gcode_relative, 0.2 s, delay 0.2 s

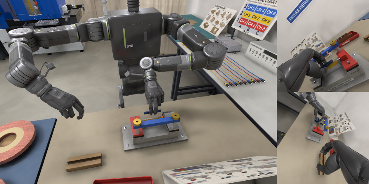R 435 -330 187, 0 0 -100, 34 94 0, 40, tips 15 19 124, 23 74 125, 7 74 125, -10 40 66, -21 39 60. L 427 4 130, 40 0 -92, -92 -1 -40, 7, tips 15 -35 124, 24 -58 125, 6 -57 125, -10 -42 56, -22 -42 51. Base. Camera 895 -127 638, -77 11 -63, 17 98 -3

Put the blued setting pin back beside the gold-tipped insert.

T1 G91 G1 X0.0 Y0.0 Z0.0 A0.0 B0.0 C0.0 S40.1
T2 G91 G1 X7.0 Y0.9 Z-6.8 A0.8 B0.0 C-0.8 S0.0
